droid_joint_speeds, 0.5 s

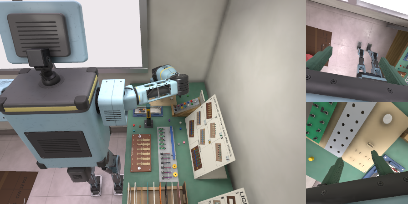R joints 93 73 -112 98 -98 59 -110, 402 -471 80, 8 0 -100, -68 -73 -5, 65. L joints -17 146 38 97 137 -83 36, 418 261 475, 0 0 -100, 0 -100 0, 110. Torso joints 512. Base. Camera -574 -401 1146, 63 -2 -77, -3 -100 0

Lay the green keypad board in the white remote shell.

[0.00, -0.44, 0.02, -0.58, 0.21, -0.09, -1.37, 0.41, 0.00, 0.00, 0.00, 0.00, 0.00, 0.00, 0.00, 0.00, 0.000, 0.000, 0.000, 0.000]
